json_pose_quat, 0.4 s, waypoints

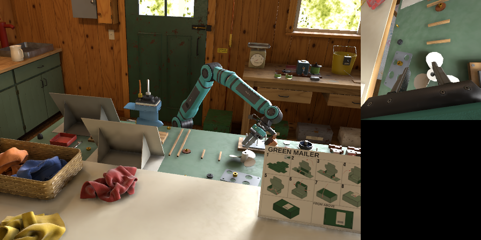R 719 507 117, 34 -58 -74, -94 -27 -22, 56. Base. Camera 2324 491 967, -89 -20 -41, -23 97 2
{"arm": {"position": [0.719, 0.507, 0.117], "rotation": [0.125, 0.721, -0.590, 0.341], "gripper": 0.056}, "base": [0.000, 0.000, 0.000]}

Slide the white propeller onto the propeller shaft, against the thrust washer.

{"arm": {"position": [0.706, 0.515, 0.100], "rotation": [0.217, 0.719, -0.592, 0.293]}}
